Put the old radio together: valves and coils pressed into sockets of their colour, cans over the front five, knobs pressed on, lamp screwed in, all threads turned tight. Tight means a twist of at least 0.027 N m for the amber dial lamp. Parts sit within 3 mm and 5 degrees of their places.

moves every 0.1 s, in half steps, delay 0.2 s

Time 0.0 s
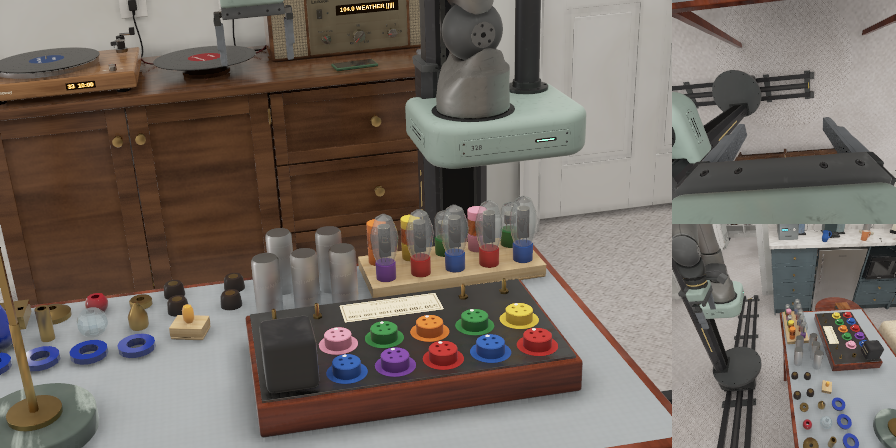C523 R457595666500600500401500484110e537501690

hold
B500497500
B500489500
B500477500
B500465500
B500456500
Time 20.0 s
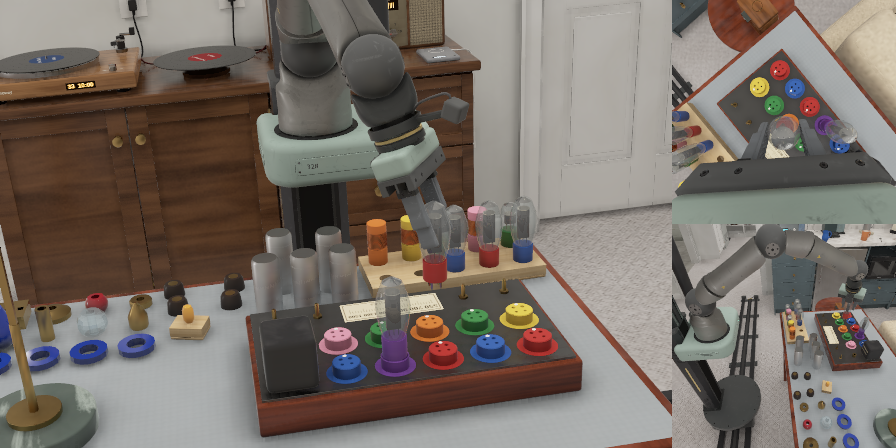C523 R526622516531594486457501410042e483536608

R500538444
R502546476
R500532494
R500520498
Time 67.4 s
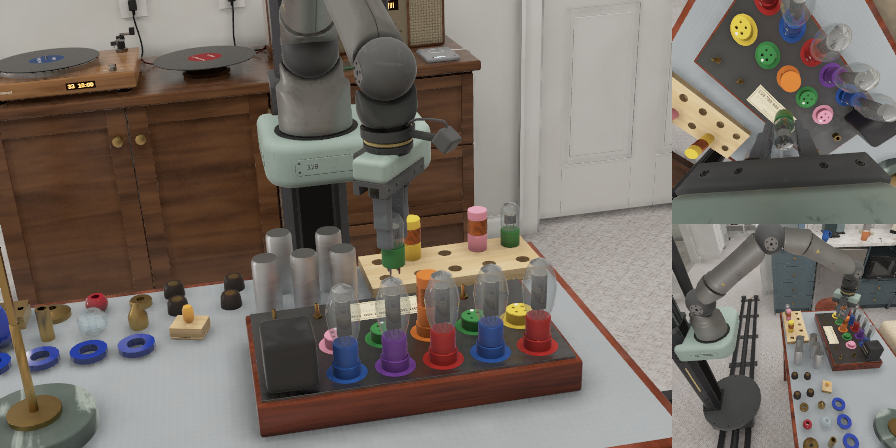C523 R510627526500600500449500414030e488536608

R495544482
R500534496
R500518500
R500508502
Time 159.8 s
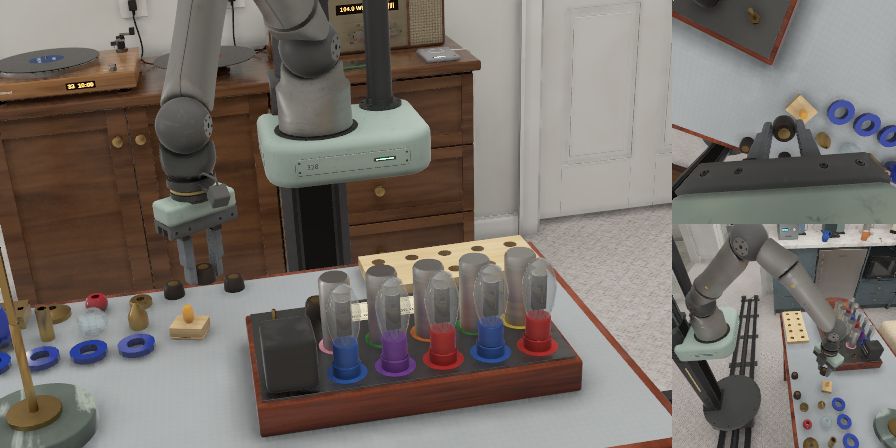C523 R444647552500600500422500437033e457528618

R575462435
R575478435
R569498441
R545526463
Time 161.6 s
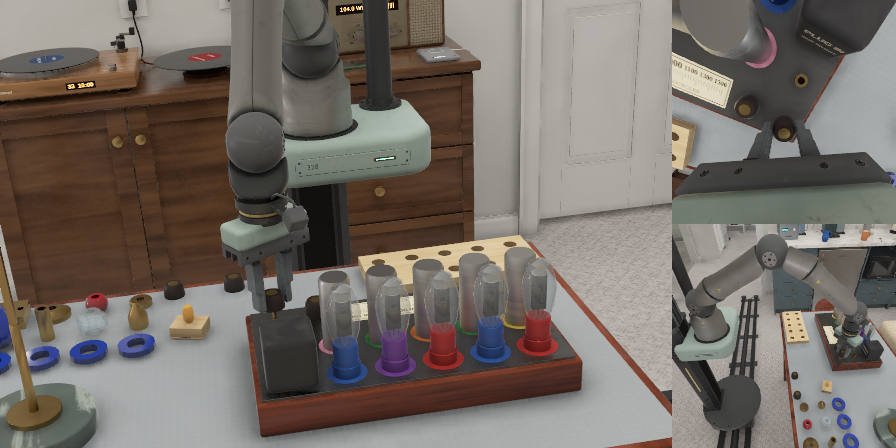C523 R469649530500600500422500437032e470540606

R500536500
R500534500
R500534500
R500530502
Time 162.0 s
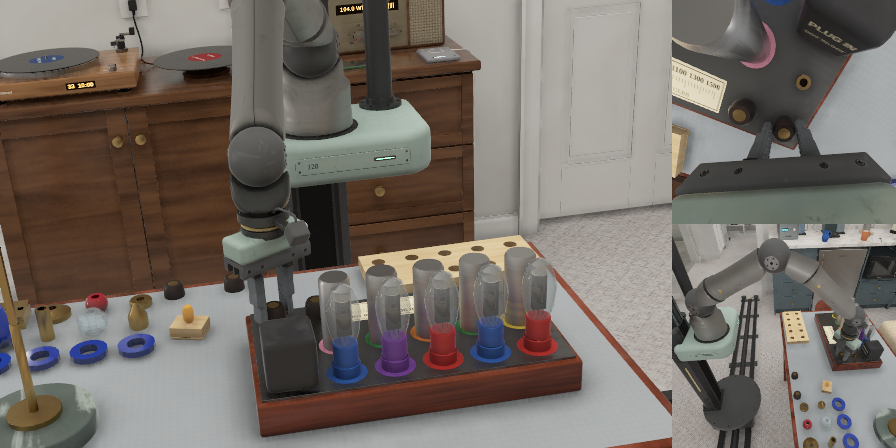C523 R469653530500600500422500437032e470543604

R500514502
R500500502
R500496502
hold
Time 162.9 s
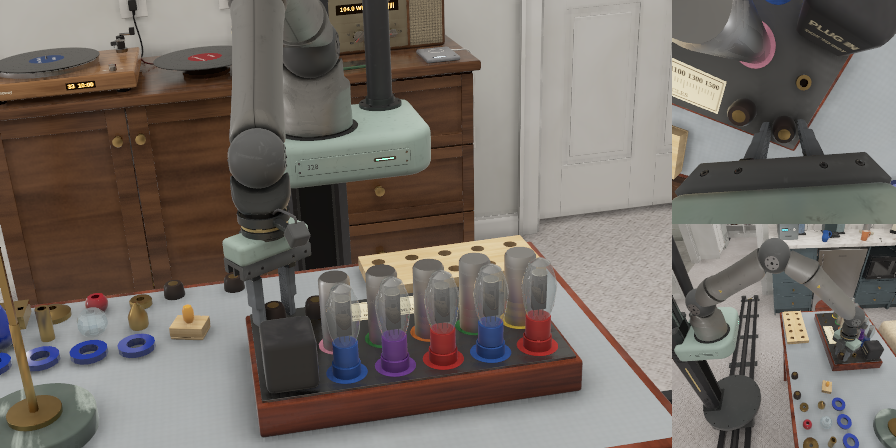C523 R469654530500600499422500437046e470543604

hold
hold
R500472500
R495444508
R485442537500506500500
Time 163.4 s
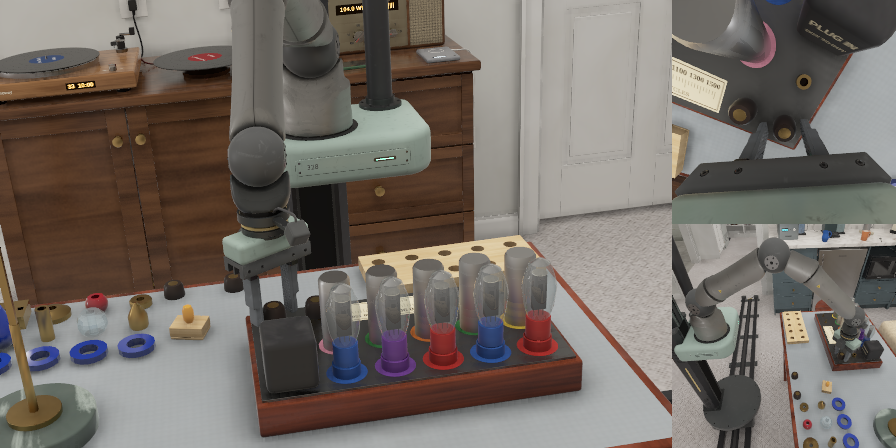C523 R469653530500600500422500437046e470542604

R473458568500510500500
R465484588500512500500
R463508596502514500500
R461520597502514500500
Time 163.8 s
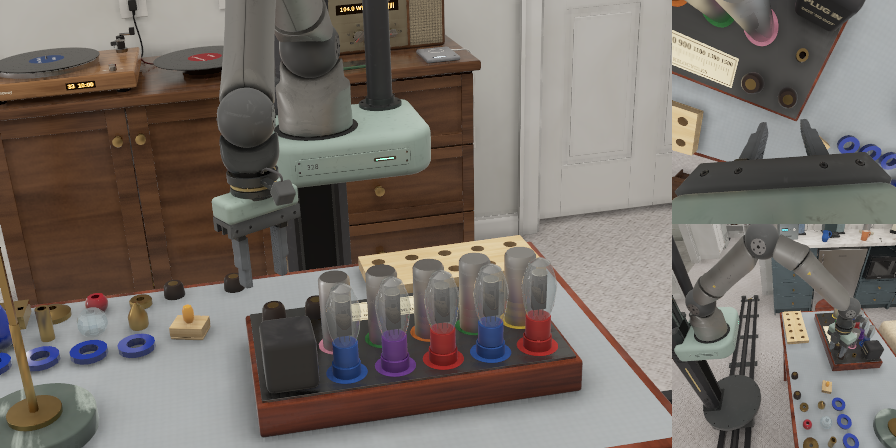C523 R465642540500600499419499441046e469532612

R459520597500514500500
R459520599500514500500
R461522597502514500500
R463528594502514500500
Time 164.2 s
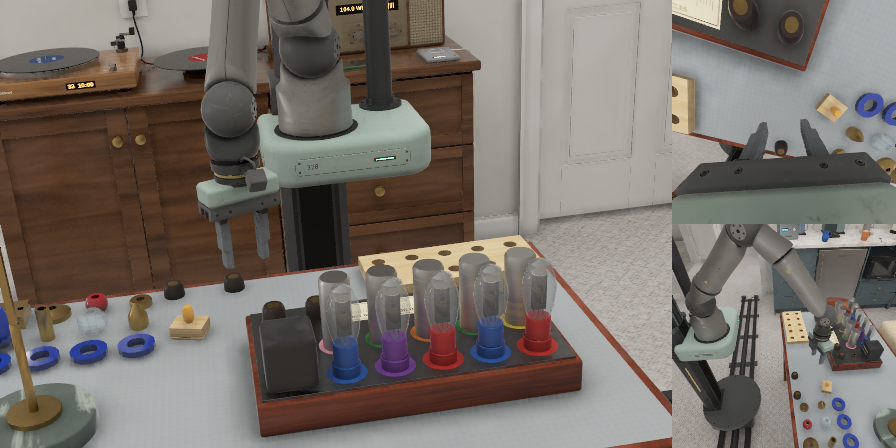C523 R456646562500600499413500450046e466522622

R466538584502514500500
R478546557
R490550529500502500500
R495538510
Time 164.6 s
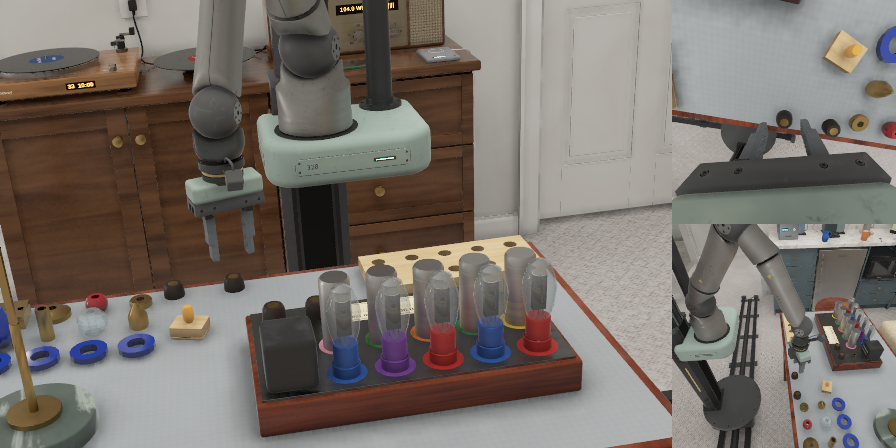C523 R448653581500600500409500459046e462518629

R498522502
hold
hold
hold
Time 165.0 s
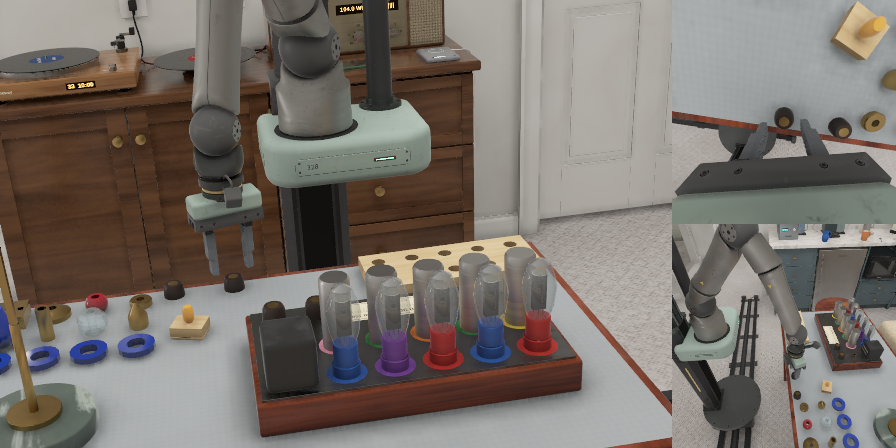C523 R447660584500600500409500459046e459522625

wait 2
R500516498
R502532496
R500534498
R500528500
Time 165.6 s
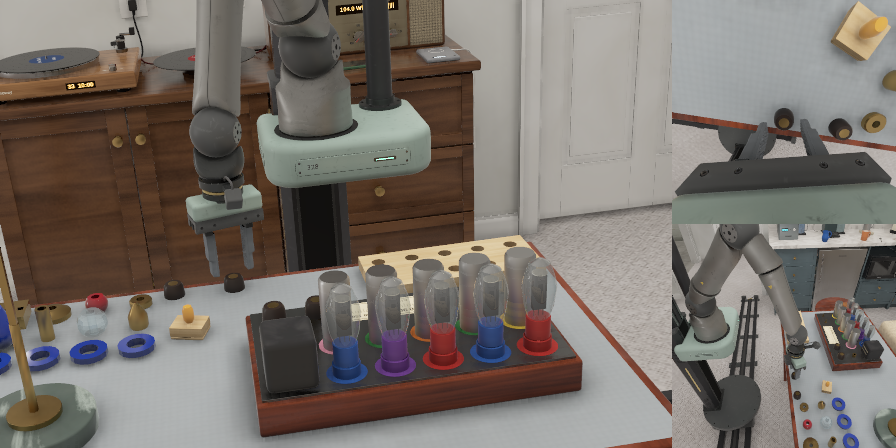C523 R448662583500600500409500459046e459523624

R500516500
hold
hold
R500500500500500500497
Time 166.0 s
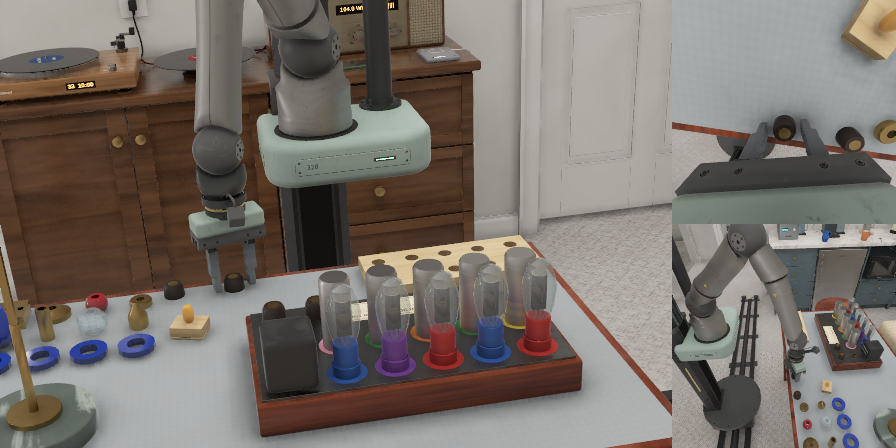C523 R448668583500600500409500459046e458527620

hold
R500500500500500500497
R500500500500500500497
R500500500500500500497
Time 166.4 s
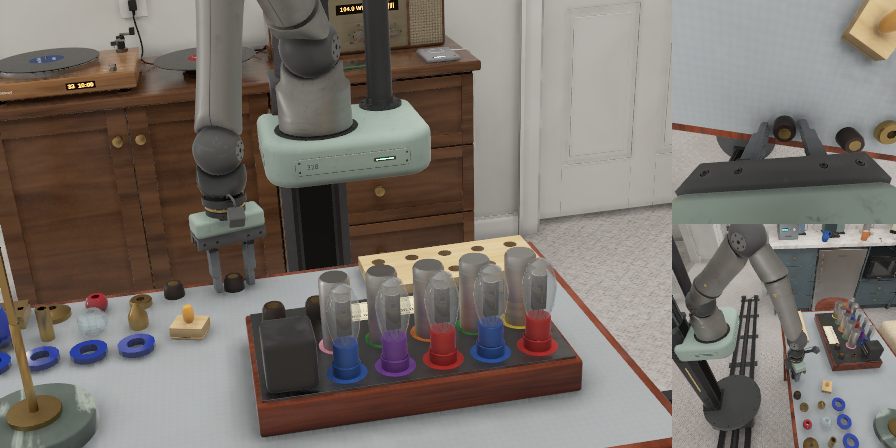C523 R448668583500600500409500459042e458527620

R500500500500500500497
R500500500500500500497
R500500500500500500497
R500500500500500500497
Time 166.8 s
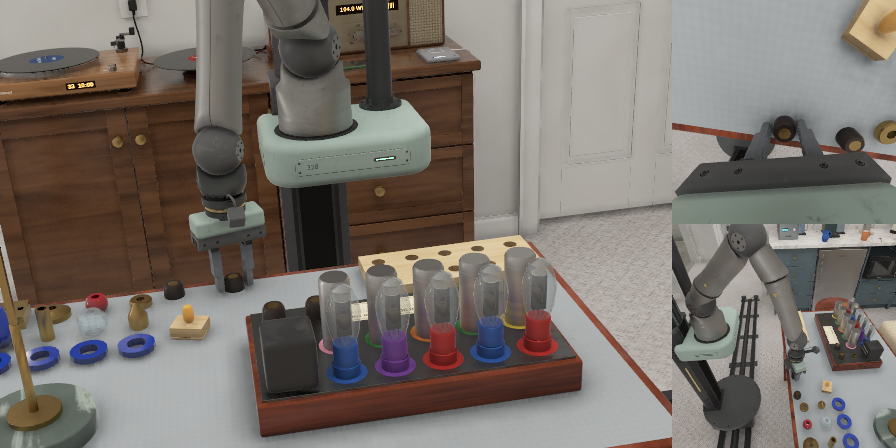C523 R448668583500600500409500459036e458527620

R500500500500500500497
hold
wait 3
R504474498
R512448495
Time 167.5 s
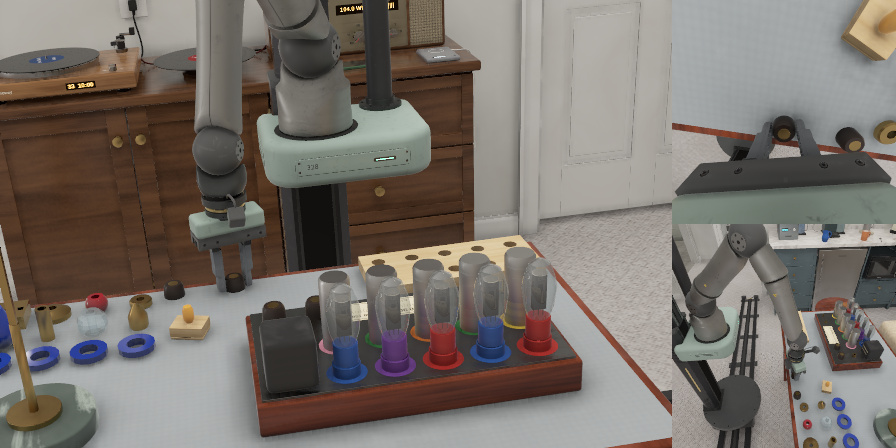C523 R448668583500600500409500459033e458527620

R539440485
R566446475500502500500
R585460466
R591472465500502500500
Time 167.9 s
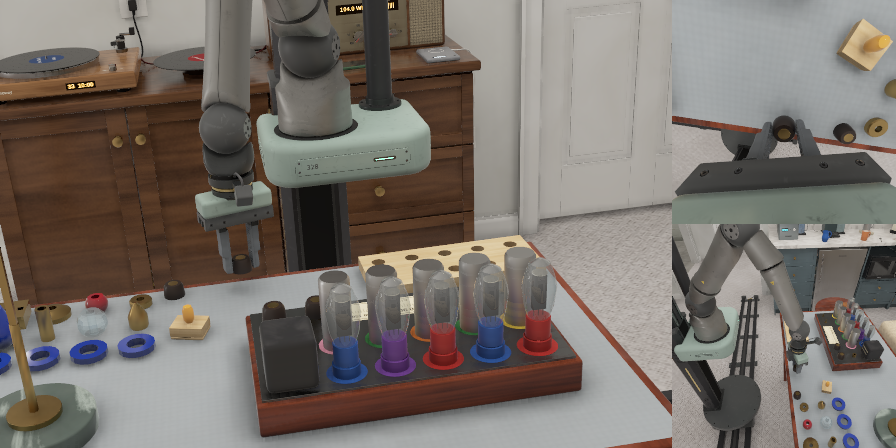C523 R454657581500600500409500460033e462521625

R595480463
R595478463500504500500
R595478463
R595480463500502498500
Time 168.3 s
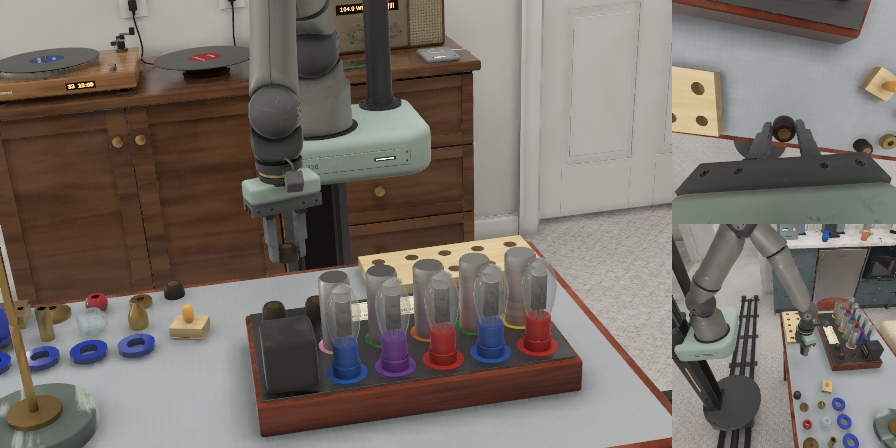C523 R474651573500600500408499461033e475518625

R595480463500502498500
R595478463500502500500
R595478463500502500500
R595480465500502500500
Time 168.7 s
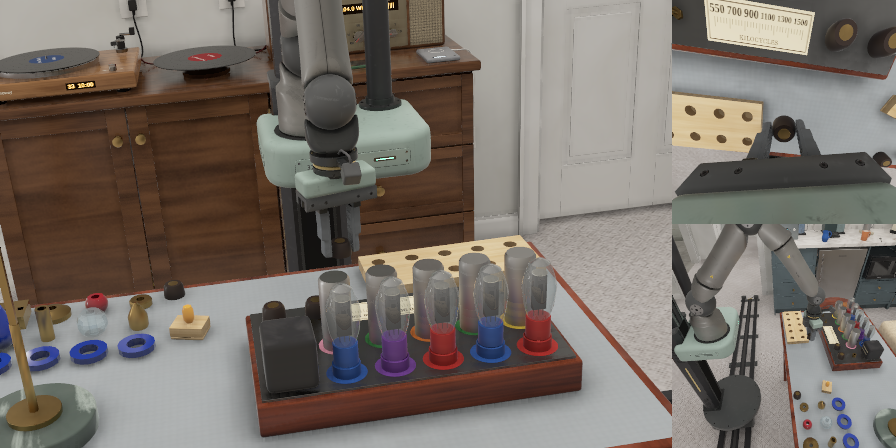C523 R495646565500600500407500463033e486519624

R593480463500502500500
R595480463500502500500
R593478463
R595478463500502500500
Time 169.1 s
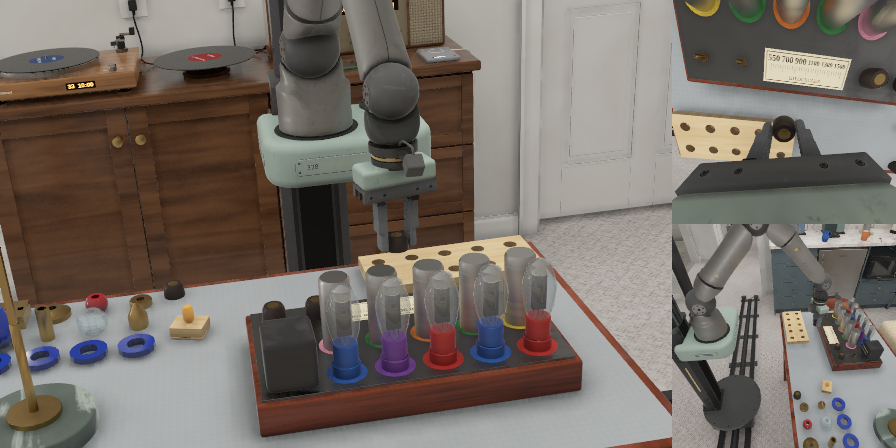C523 R516641556499600500406500465033e496523622

R595480463
R593484465498502498500
R587502466498504498500
R576524470
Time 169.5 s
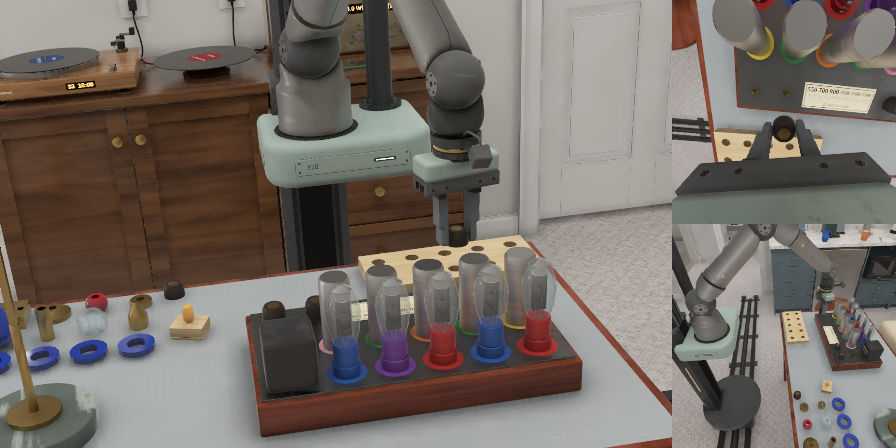C523 R537637548499600500406500466033e506529619

R548542481
R517546493
R502534498
R500520500500500500500
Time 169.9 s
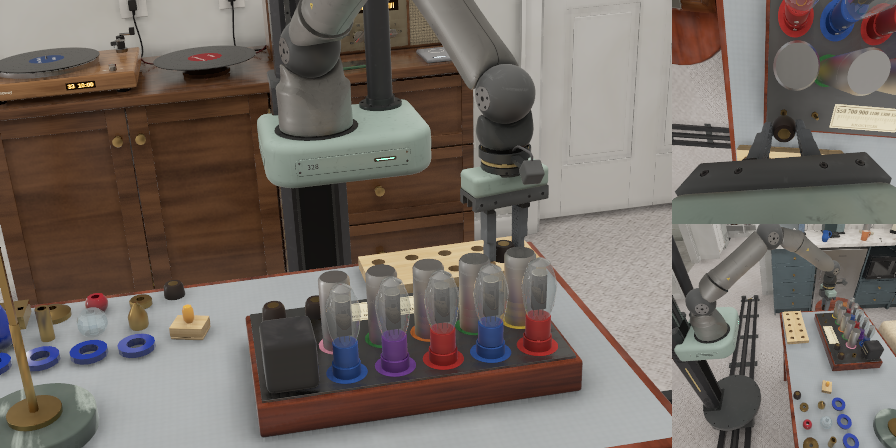C523 R550643543500600500405500468033e515539614

R500508500
hold
hold
hold
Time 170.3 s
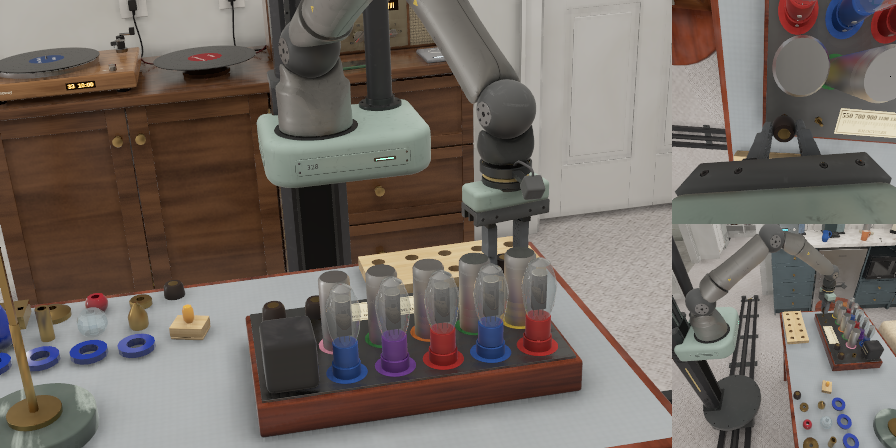C523 R551647543500600500405500468033e516541612

hold
R498504500500500500490
R498510502500500500490
R500516500500500500490
R500518500
R500524500
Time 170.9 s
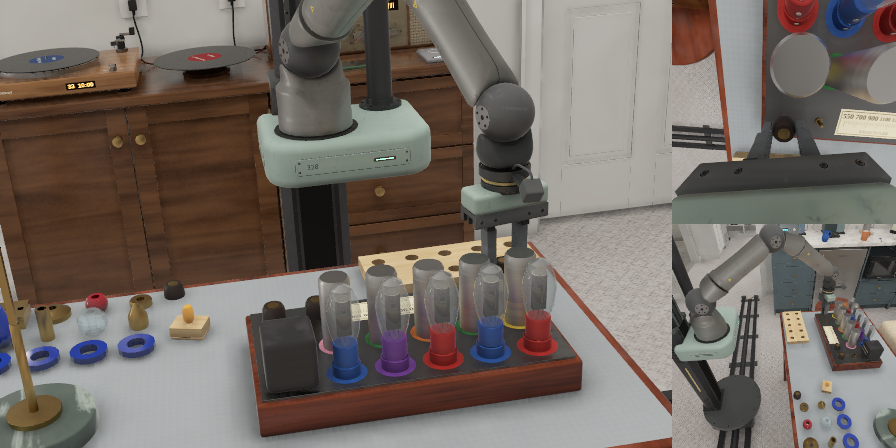C523 R550648543500600500405500468032e516542612

R500532500
R500536500
R500534500
R500534500
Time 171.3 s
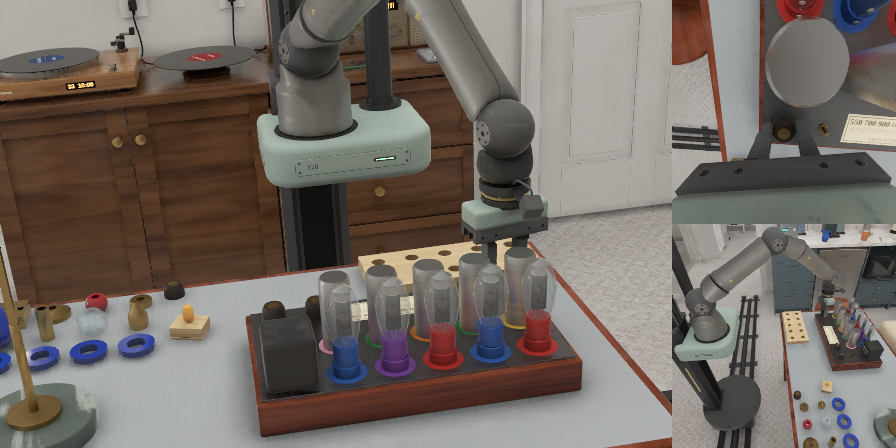C523 R550654543500600500405500468032e517545610

R500530500
R500514500
R500498500
R500496500
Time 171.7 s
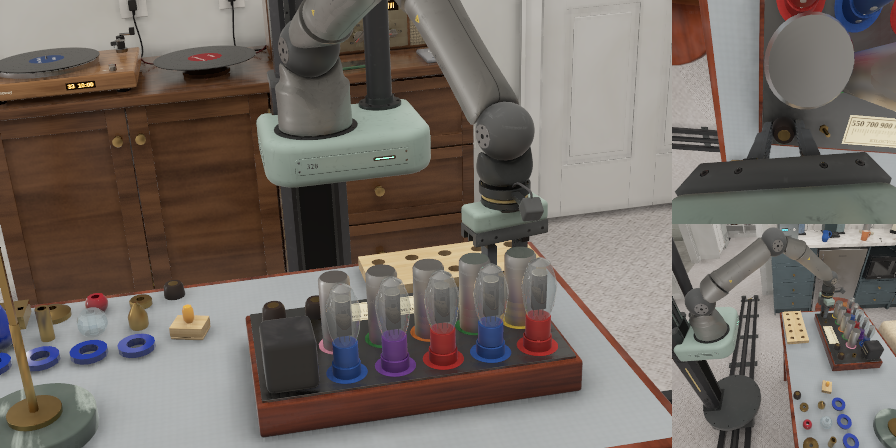C523 R550654543500600500405500468032e517545610

R500494500
hold
hold
R500494500500500502514
hold
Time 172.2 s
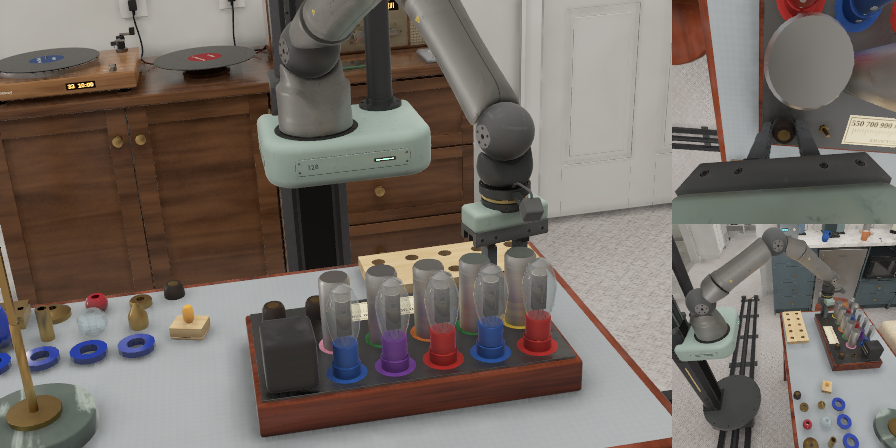C523 R550654543500600500405500468032e517545610

R500498502500500500500
hold
hold
R500500500
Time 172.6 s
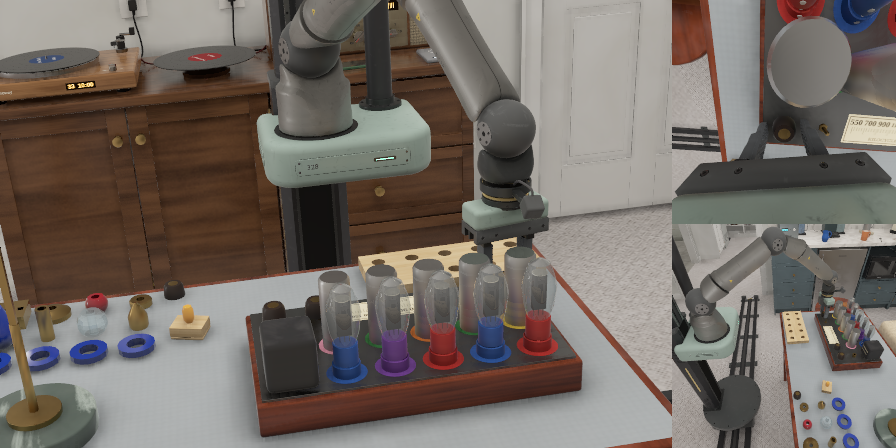C523 R550654543500600500405500468046e517545610

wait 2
R498474500
R492448501
R469438510500504500500
R443448518500508500500
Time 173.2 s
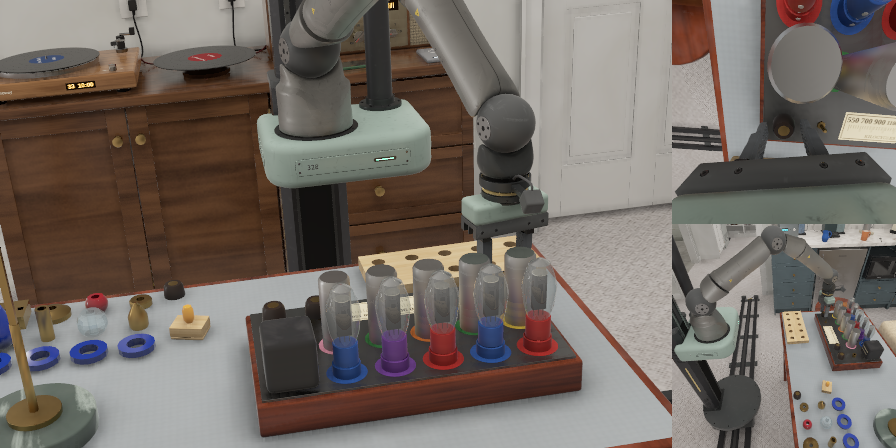C523 R550650543500600500405500468046e516543611

R420472522500510500500
R408496527500514500500
R402508529500514500500
R400506529500514500500
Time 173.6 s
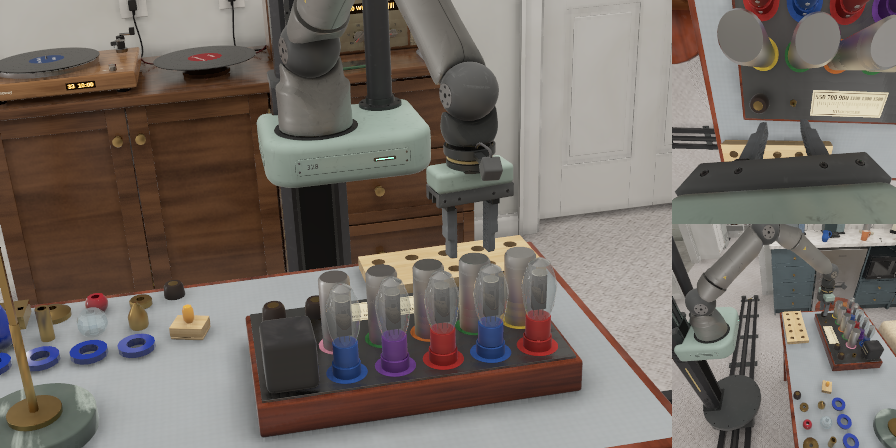C523 R536641547500600499404500474046e509533616

R402508527502514500500
R404508529502514500500
R404508529500514500500
R402508529500514500500
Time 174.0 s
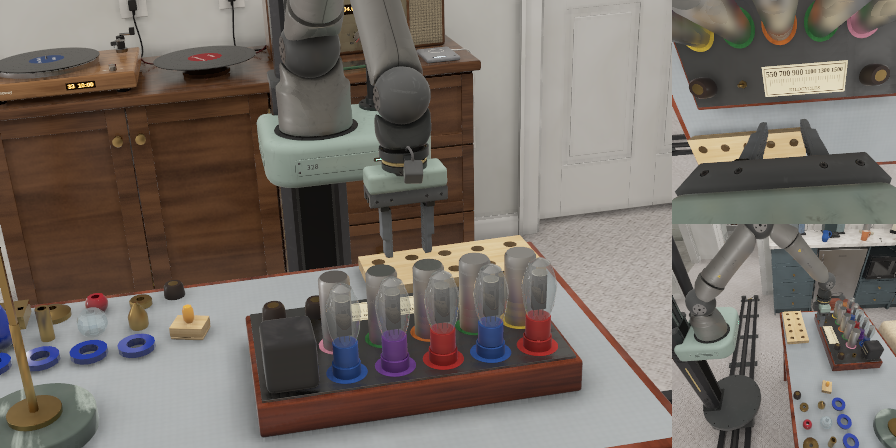C523 R514643553500600500401500484046e500525620

R402508529500514500500
R402508529500512500500
R402508529500512500500
R404508527502514500500
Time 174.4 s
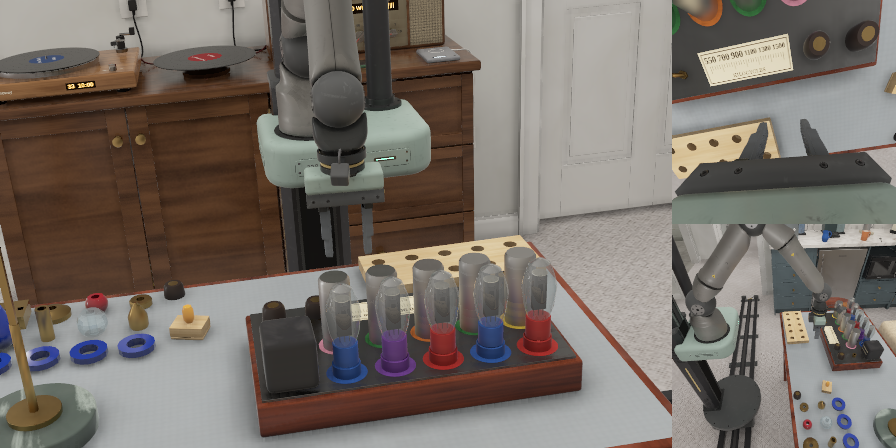C523 R493644560500600499400500495046e490521623

R404508529502514502500
R402508529500514502500
R402508529500514500500
R402508529500514500500
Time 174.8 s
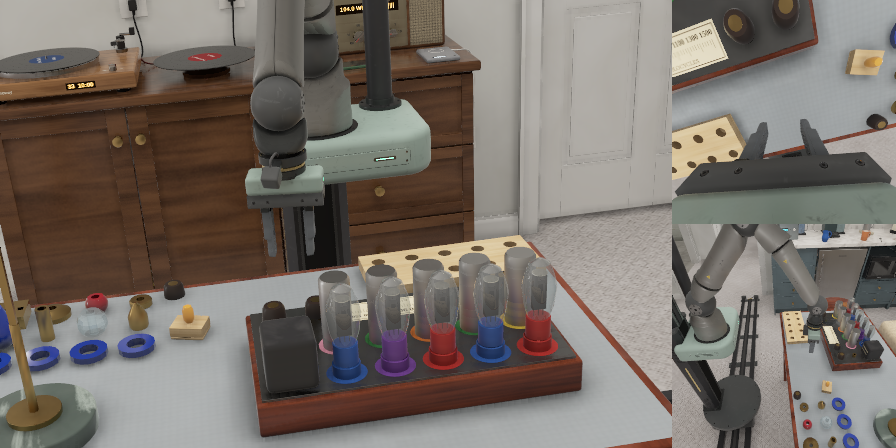C523 R471646566500600500400500505046e480519624

R404508529500512500500
R404508527500512500500
R402508527500514500500
R404510529500514500500
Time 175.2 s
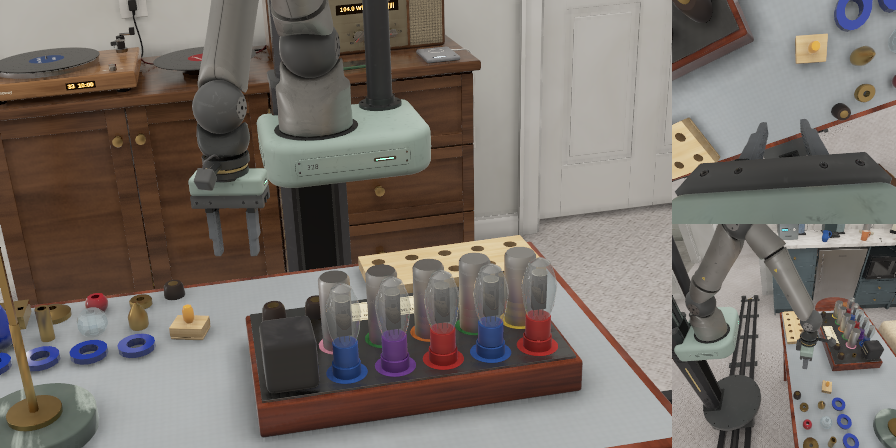C523 R450648573500600500401500515046e470519626

R410520527500514500500
R420532522500512500500
R447542514
R475544508500502502500
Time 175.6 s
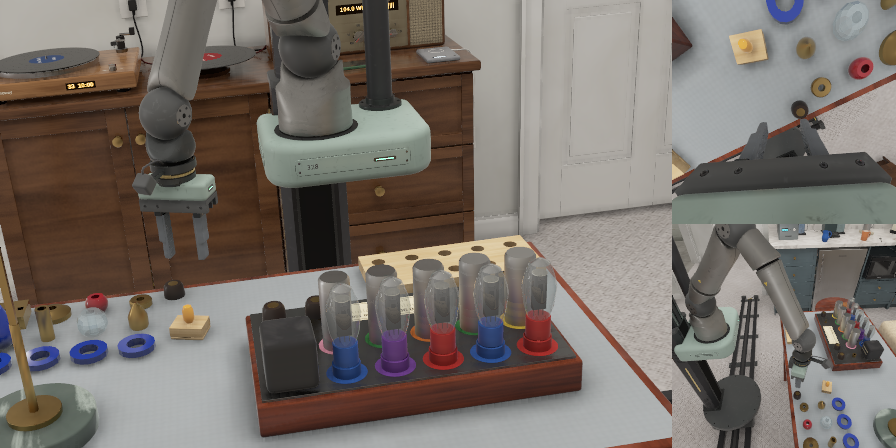C523 R429652579500600500403501526046e459521626

R494532502
R498518500
R500508500
hold
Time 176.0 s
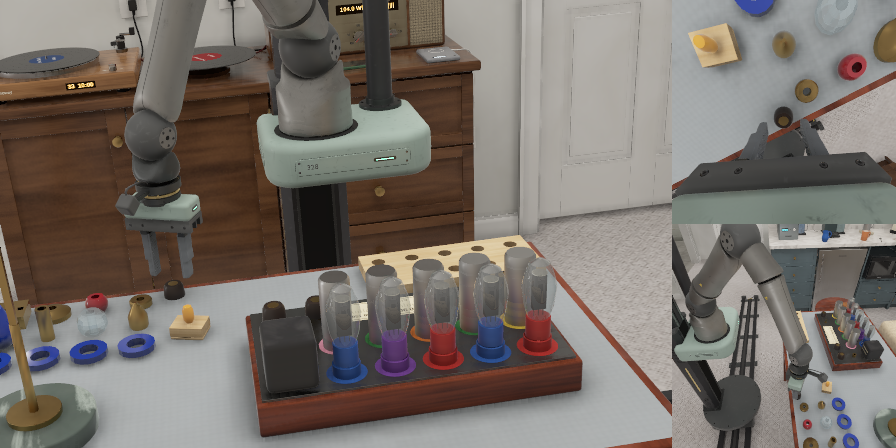C523 R424660580500600500404500527046e453526623

hold
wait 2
R500516498
R500530496
R500534496
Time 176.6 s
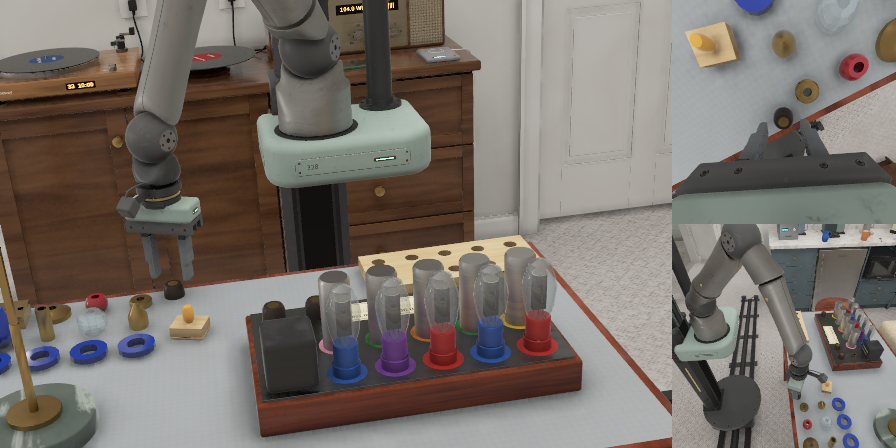C523 R424660580500600500404500527046e452526622

R500528500
R500518500
R500506500
hold
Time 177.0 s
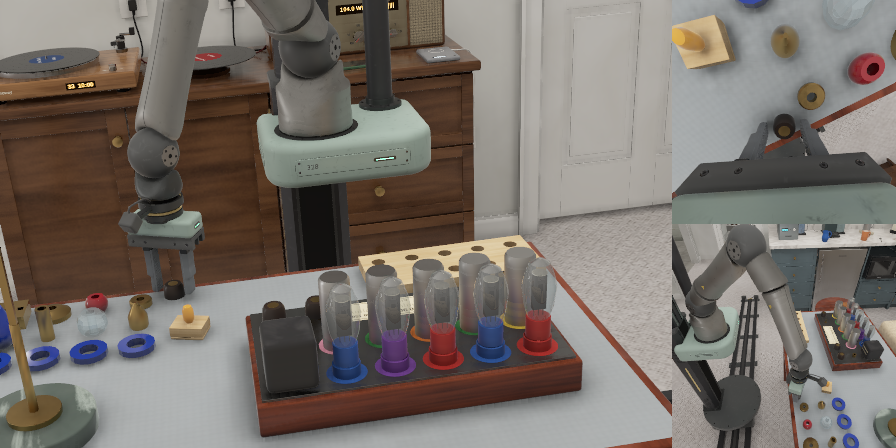C523 R424667580500600500404500527046e450531619

R500500500500500500497
R500500500
R500500500500500500497
hold
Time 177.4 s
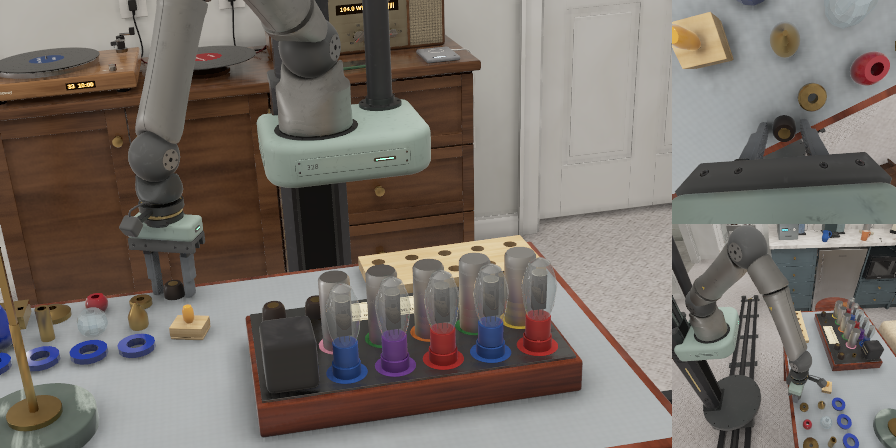C523 R424668580500600500404500527044e450531618

R500500500500500500497
hold
R500500500500500500497
hold
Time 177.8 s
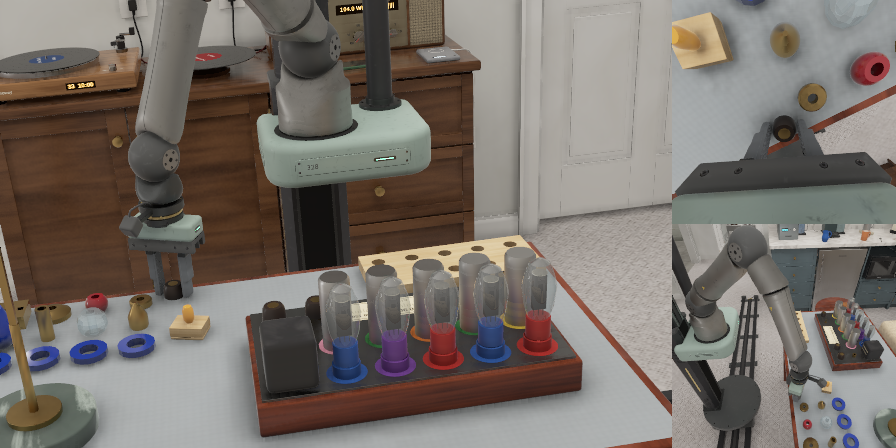C523 R424668580500600500404500527038e450531618

R500500500500500500497
hold
R500500500500500500497
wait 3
R504474500
R512448497
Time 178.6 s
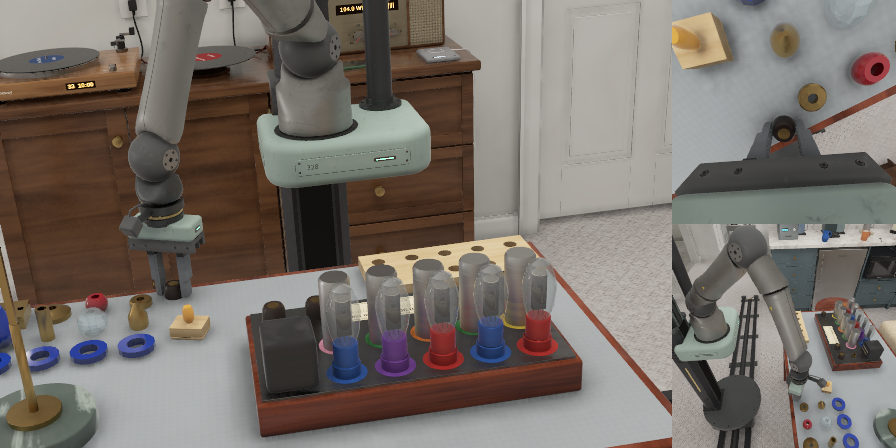C523 R424668580500600500404500527033e450531618

R539440487500498500500
R566446477502496500500
R582460470502494500500
R591474469500494500500
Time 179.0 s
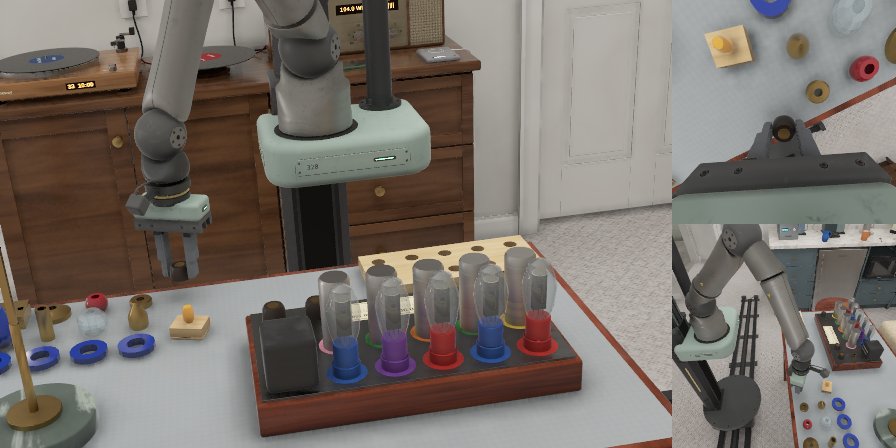C523 R430657578500600500404500526033e455525622

R595482467500494500500
R595480467500494500500
R593480467500494498500
R595482467500494498500
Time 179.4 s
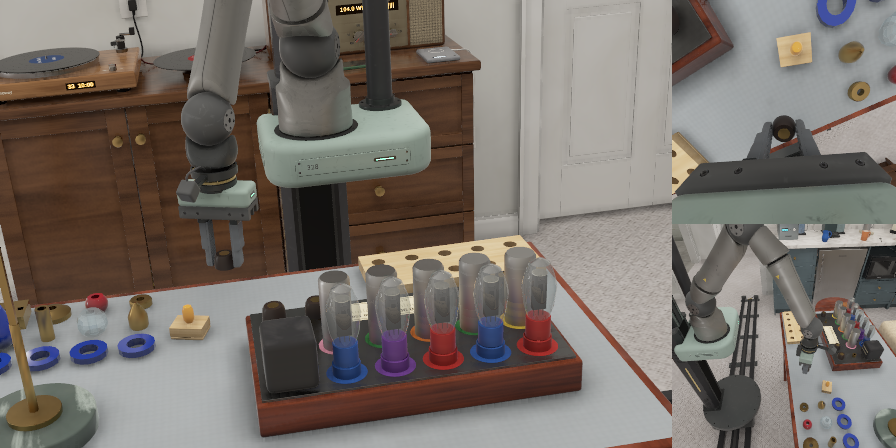C523 R450651571499600500402499522033e468521623

R595482467500494500500
R595480467500492500500
R593480467498492500500
R593482467500494500500
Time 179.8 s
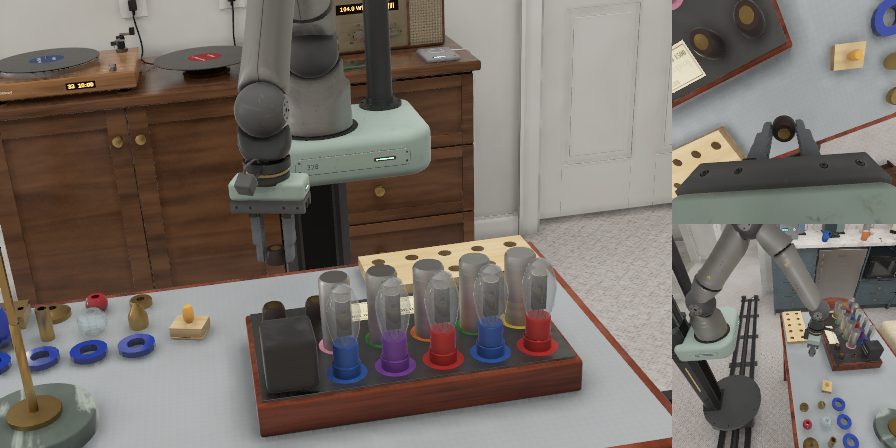C523 R471647563500600500401500517033e479521622

R595482467500494500500
R595482467500494500500
R595480467500494498500
R595480467498494498500
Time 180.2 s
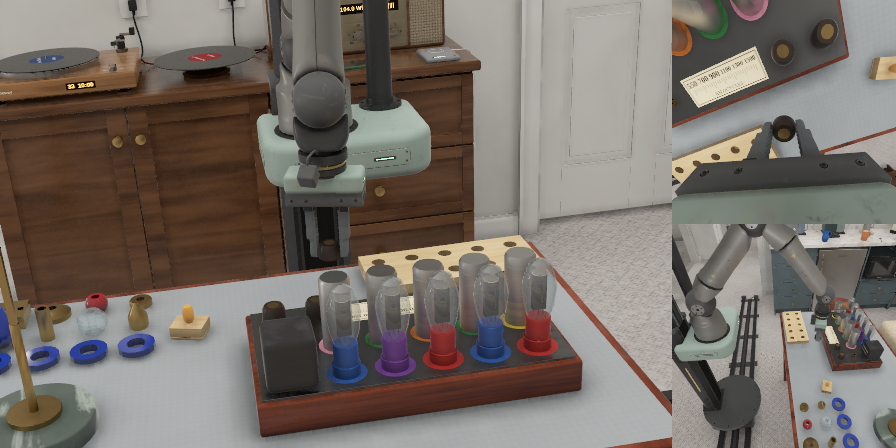C523 R491643556499600500401499512033e489522622

R593480469498494500500
R593482469500492500500
R595482465500492500500
R593486467500494500500
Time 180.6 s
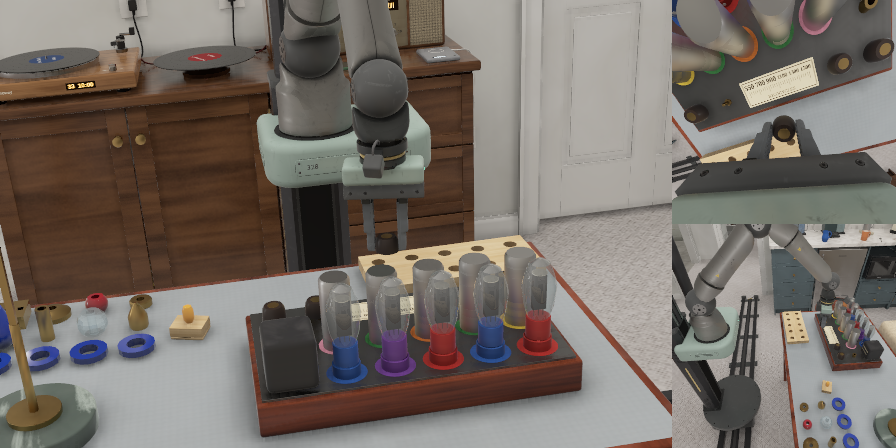C523 R512638549500600499400500507033e498524620

R586504470500494500500
R572528475
R543544485498498500500
R517546493
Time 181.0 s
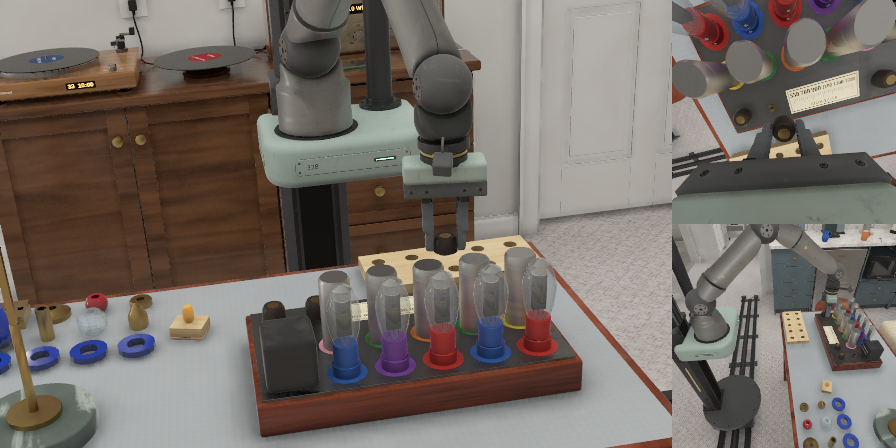C523 R532638542500600500400500502033e507531617

R502532498
R500518500
R498506500
R498502500
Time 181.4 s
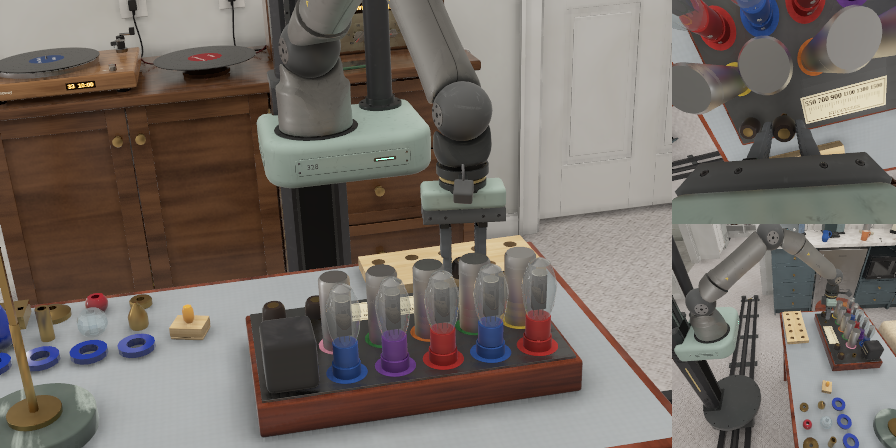C523 R536646541499600499400499502033e511538613

hold
hold
R500500500
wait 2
R500504500500500500490
R500510500500500498490
R500516500502500498490
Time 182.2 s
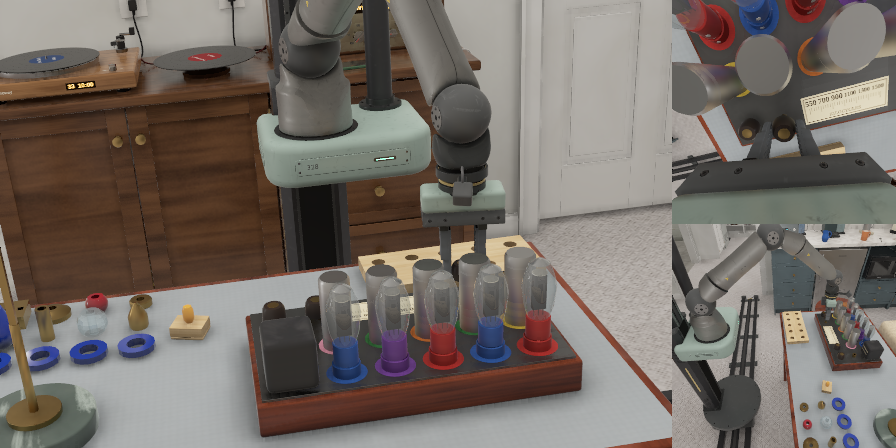C523 R536647541500600499400500502033e511538613

R500518500
R500526500
R500532500
R500536500
